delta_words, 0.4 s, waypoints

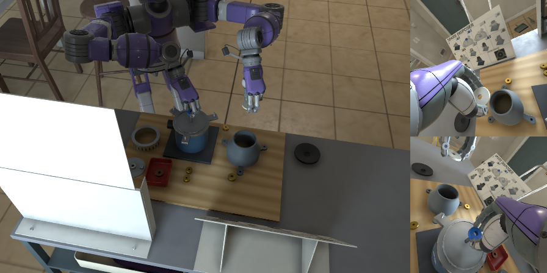R -48 952 939, 2 100 -4, 53 -5 -85, 25, tips 15 26 124, 24 67 125, 7 66 125, -10 43 56. L 157 893 913, 0 100 0, -21 0 98, 39, tips 15 -21 124, 24 -74 125, 6 -74 125, -10 -43 56. Base. Camera 1148, 0 76 65, 100 -1 0

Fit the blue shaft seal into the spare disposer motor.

R left 1 down 2 tipaway 0 close 15t500506499i500497500m500496499r500500501 L right 0 close 15t501491499i499505500m501504499r500500500 B500500500
